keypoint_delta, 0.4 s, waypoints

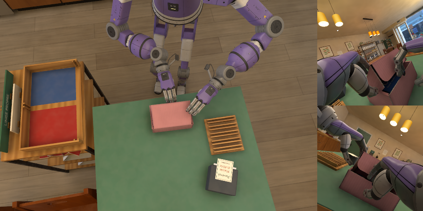R 46 1094 430, 21 80 -56, 10 -59 -80, 30, tips 15 24 124, 21 70 125, 4 69 125, -12 70 122. L 129 1058 371, -52 77 -38, 40 61 68, 49, tips 15 -15 124, 20 -80 125, 4 -78 126, -12 -79 122. Base. Camera 2005, -2 94 34, 100 2 0

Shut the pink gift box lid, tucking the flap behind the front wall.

R498495510501503504502498497t500500500i500499500m500503501 L482508515549513497530532509t500500500i501506500m500500500r500500500 B500500500
